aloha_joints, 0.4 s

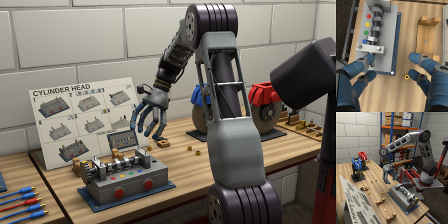R joints 82 25 93 27 76 -35, 500 -497 159, 41 26 -87, 54 -84 0, 61, tips 18 -38 146, 18 39 146, -18 40 147, -18 -40 147. Torso joints 277. Base. Camera 550 650 591, -11 -95 -30, -99 12 -1
[1.428, 0.445, 1.624, 0.473, 1.325, -0.607, 0.48, 0.018, -0.038, 0.146, 0.018, 0.039, 0.146, -0.018, 0.040, 0.147, -0.018, -0.040, 0.147, 0.277, 0.000, 0.000, 0.000]

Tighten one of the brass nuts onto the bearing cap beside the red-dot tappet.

[1.226, 0.461, 1.568, -0.156, 1.041, -0.382, 0.26, 0.018, -0.024, 0.146, 0.018, 0.024, 0.146, -0.018, 0.025, 0.147, -0.018, -0.025, 0.147, 0.277, 0.000, 0.000, 0.000]
